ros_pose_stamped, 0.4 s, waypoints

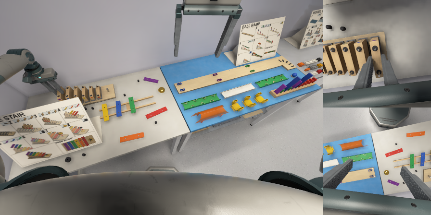R 511 -107 1268, 0 0 -100, 0 100 0, 128. L 616 663 894, -1 1 -100, -33 94 1, 21. Base. Head 1 58. Camera 125 4 1539, 52 1 -85, 2 -100 0
right_pose: {position: {x: 0.5110, y: -0.1068, z: 1.2679}, orientation: {x: 0.000, y: -1.000, z: 0.000, w: 0.001}}
right_gripper: {position: 0.1280}
left_pose: {position: {x: 0.6161, y: 0.6626, z: 0.8945}, orientation: {x: 0.169, y: -0.986, z: -0.004, w: 0.003}}
left_gripper: {position: 0.0213}
base: {forward: 0.0000, left: 0.0000, turn_left: 0.000}
head: {pan: 0.021, tilt: 1.019}

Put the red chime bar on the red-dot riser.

right_pose: {position: {x: 0.5109, y: -0.1069, z: 1.2679}, orientation: {x: 0.000, y: -1.000, z: 0.000, w: 0.001}}
left_pose: {position: {x: 0.6155, y: 0.6627, z: 0.8992}, orientation: {x: 0.169, y: -0.986, z: -0.003, w: -0.001}}
left_gripper: {position: 0.0363}
base: {forward: -0.0001, left: -0.0001, turn_left: 0.000}
